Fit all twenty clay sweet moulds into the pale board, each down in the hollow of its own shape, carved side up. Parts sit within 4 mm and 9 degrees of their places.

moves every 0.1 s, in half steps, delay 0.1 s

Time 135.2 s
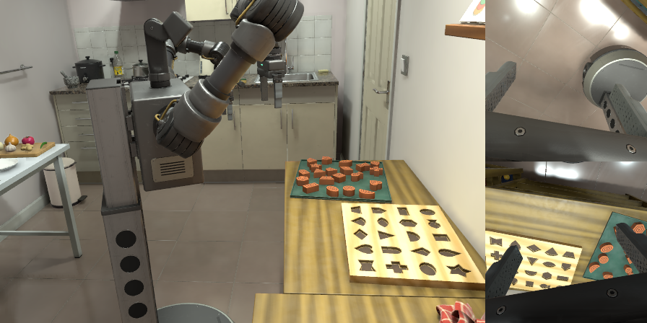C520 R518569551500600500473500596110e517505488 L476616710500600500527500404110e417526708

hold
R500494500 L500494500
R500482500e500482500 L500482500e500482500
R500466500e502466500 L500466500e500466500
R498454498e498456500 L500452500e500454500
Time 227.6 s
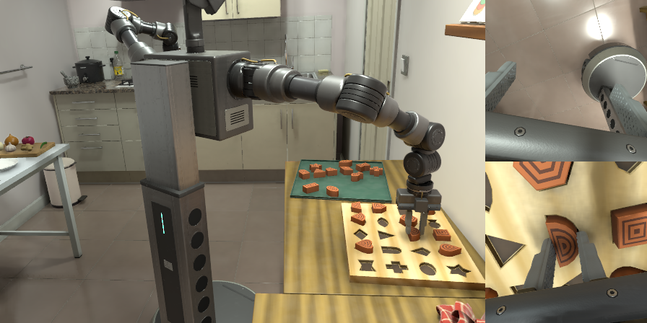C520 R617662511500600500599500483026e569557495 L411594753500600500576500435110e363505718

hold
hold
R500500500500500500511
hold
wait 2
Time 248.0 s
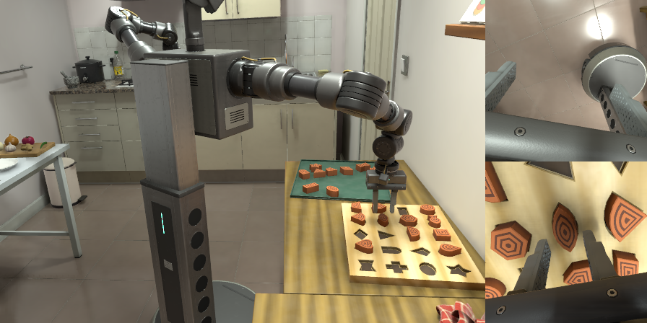C520 R602655536500600500401500517039e569555495 L411594753500600500576500435110e363504719

R521480575
R525490592
R525494601500502500500
R524496603
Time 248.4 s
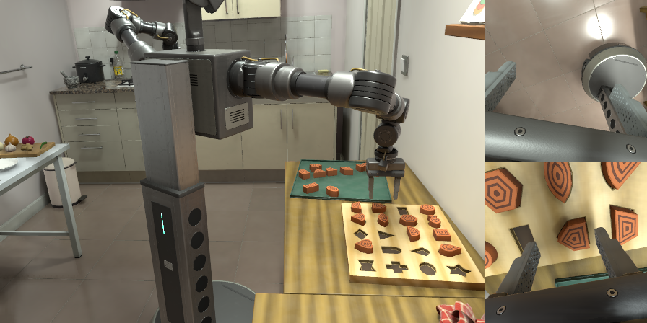C520 R607651553500600500401500517065e578555504 L411594753500600500576500435110e363504719

R525498601
R527500602
R525500601
R526500604500502500500e548500594
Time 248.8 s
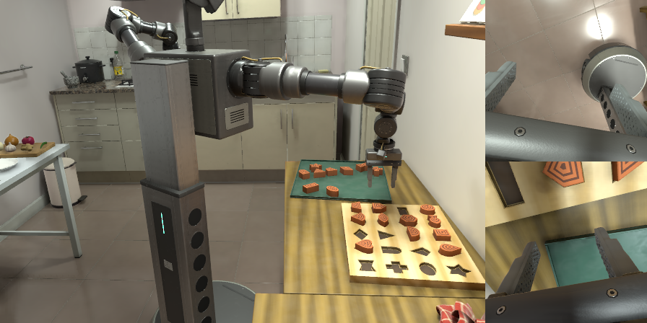C520 R613651575500600500402500518065e592557521 L411594753500600500576500435110e363504719

R527500602e544494598
R526498604e537498599
R527498602
R525500601
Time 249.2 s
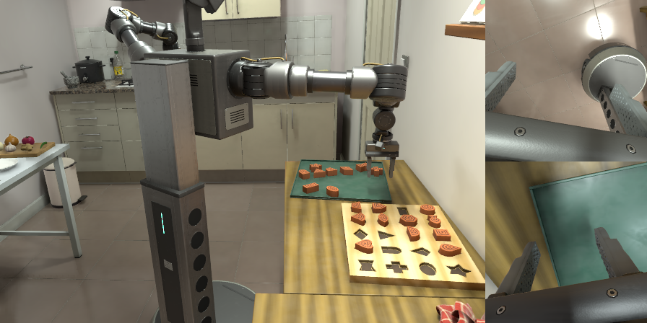C520 R618651597500600500402500519065e601557542 L411594753500600500576500435110e363504719

R527500602
R527500602500502500500
R526500604
R525502601
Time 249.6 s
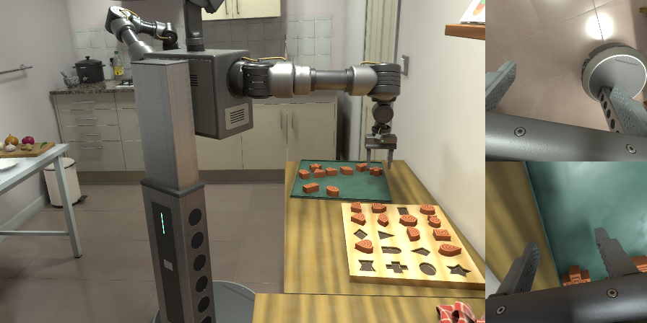C520 R624651619499600499402499520065e605558564 L411594753500600500576500435110e363504719

R526506599e491502610
R521514586501500498500
R518518572
R513526545
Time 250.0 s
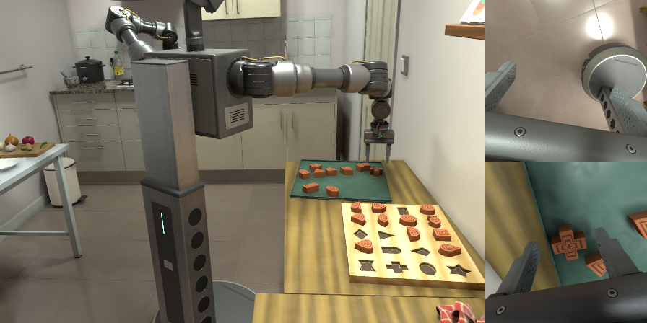C520 R629653639500600500402500520065e604560587 L411594753500600500576500435110e363504719

R508530526
R504520511
R501508503
hold
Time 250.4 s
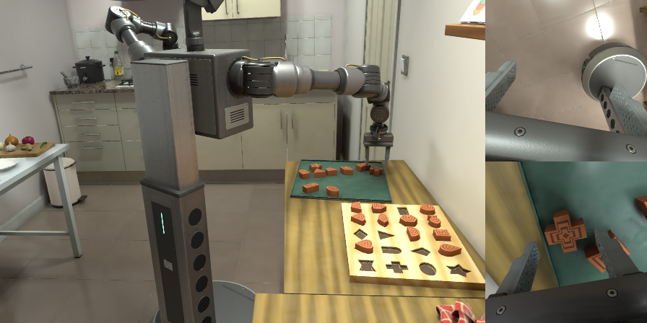C520 R630658644500600500402500520065e601564597 L411594753500600500576500435110e363504719

hold
R500514500
R500528500
R501532498
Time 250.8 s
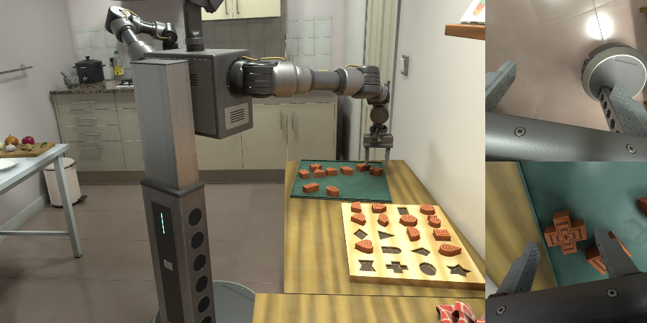C520 R630660644500600500402500520065e601564597 L411594753500600500576500435110e363504719

R501526498
R500516500
R499506502
R500502500
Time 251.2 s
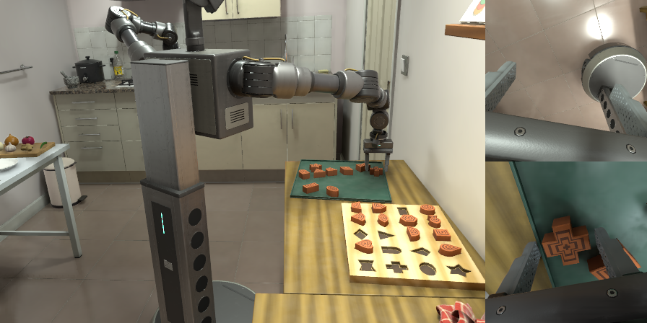C520 R630664644500600500402500520065e600568599 L411594753500600500576500435110e363504719

hold
R500500500500500500477
hold
hold
hold
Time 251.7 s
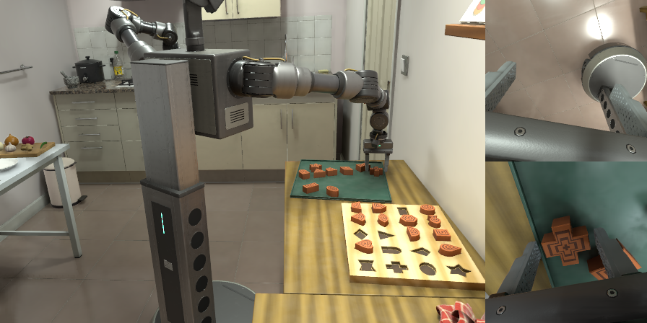C520 R630665644500600500402500520056e600568599 L411594753500600500576500435110e363504719

hold
hold
hold
R500500500500500500490
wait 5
R501486498
R501472498
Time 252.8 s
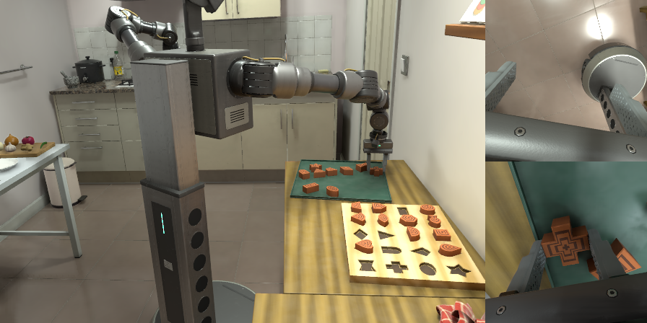C520 R630665644500600500402500520049e600568599 L411594753500600500576500435110e363504719

R500456500
R497448497
R494454484
R492466468
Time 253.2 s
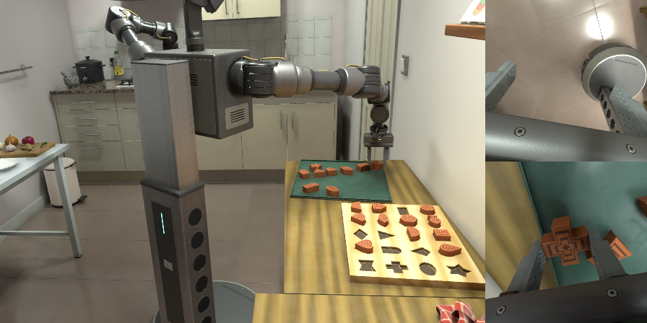C520 R630657644500600500402500520049e601563596 L411594753500600500576500435110e363504719

R488480442
R484486423e516480411
R480492408
R476494397
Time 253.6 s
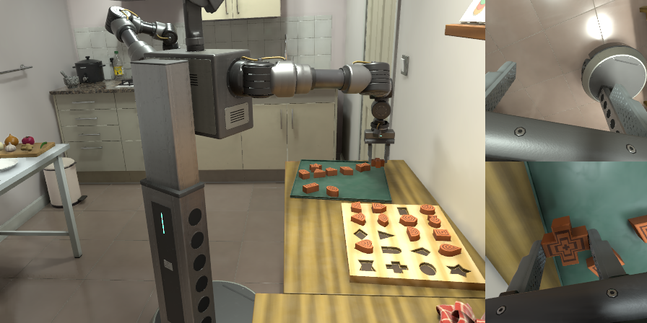C520 R628651633501600500402501520049e605559582 L411594753500600500576500435110e363504719

R475496395
R476500395
R475500393
R475500393
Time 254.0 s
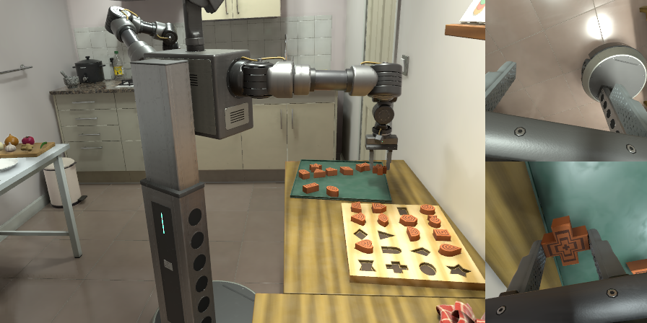C520 R623651611500600500402500520049e605558558 L411594753500600500576500435110e363504719

R476500395
R476500395500498500500
R475500395
R475500393
